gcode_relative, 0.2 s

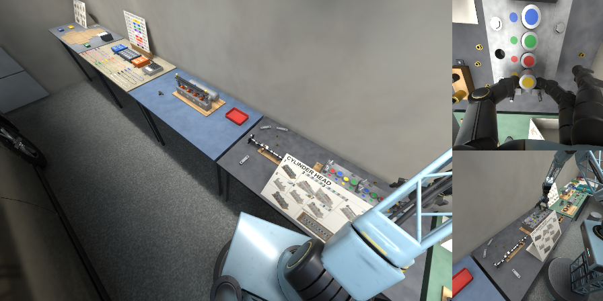R 529 -464 142, 1 3 -100, 93 -36 0, 29, tips 0 -27 176, 30 95 177, 0 25 178, -30 95 176. Base. Camera 9 230 938, 54 20 -82, 35 -94 0

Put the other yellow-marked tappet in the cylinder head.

G91 G1 X-1.6 Y-2.6 Z-3.8 A2.6 B-0.8 C0.0 S13.6
